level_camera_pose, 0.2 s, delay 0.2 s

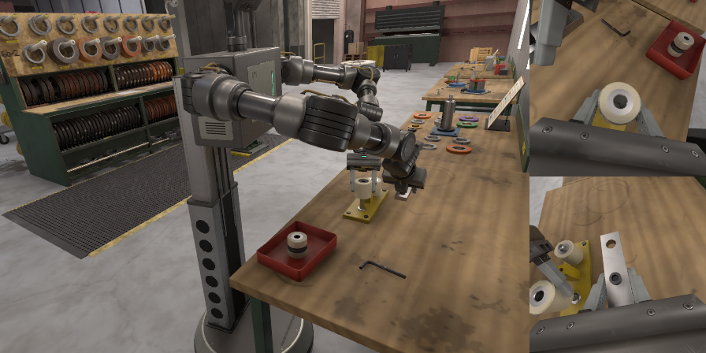R 412 467 921, 39 71 59, 83 0 -55, 34. L 297 495 992, -16 71 -69, -97 0 23, 55. Base. Camera 592, -3 40 92, 100 7 0
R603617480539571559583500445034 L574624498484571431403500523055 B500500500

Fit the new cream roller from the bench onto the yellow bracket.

R603616480539571559583500445024 L574632498484571431403500523045
